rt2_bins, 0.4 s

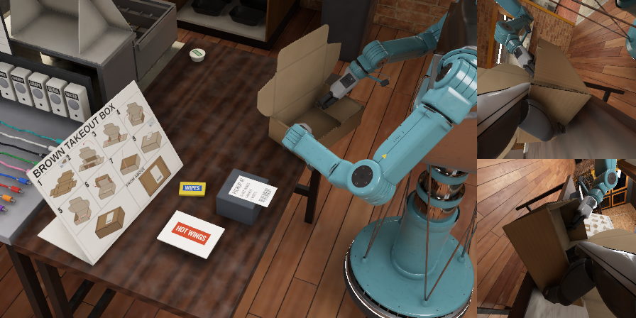R 417 -90 815, 43 -21 -88, 38 92 -3, 38, tips 15 23 124, 21 74 125, 4 77 125. L 472 138 796, 47 -20 -86, 20 97 -12, 4, tips 9 -33 124, 18 -50 121, 4 -54 122. Base. Camera 114 1455 2078, 26 -66 -71, -92 -39 2

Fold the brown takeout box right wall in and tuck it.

0 126 126 119 135 183 126 227 129 143 124 128 119 126 128 123 127 128 128 128 128 128 128 255 128 128 128 128 127 129 128 128 128 128 128 128
